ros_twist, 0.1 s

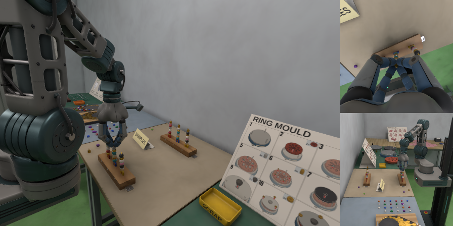R 298 -12 132, 0 0 -100, -94 -35 0, 9, tips 0 -14 157, 14 0 157, 0 13 157, -14 0 157. Base. Camera 80 -560 442, 64 71 -31, 76 -65 7

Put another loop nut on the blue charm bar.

twist: {linear: {x: 0.004, y: 0.002, z: -0.001}, angular: {x: 0.00, y: 0.00, z: -0.39}}
gripper: {position: 0.000}
thumb: {thumb_x: 0.000, thumb_y: 0.022, thumb_z: 0.000}
index: {index_x: -0.034, index_y: -0.010, index_z: -0.020}
middle: {middle_x: 0.000, middle_y: -0.025, middle_z: -0.012}
ring: {ring_x: 0.037, ring_y: -0.010, ring_z: -0.020}
cmd_vel: {linear: {x: 0.000, y: 0.000}, angular: {z: 0.00}}
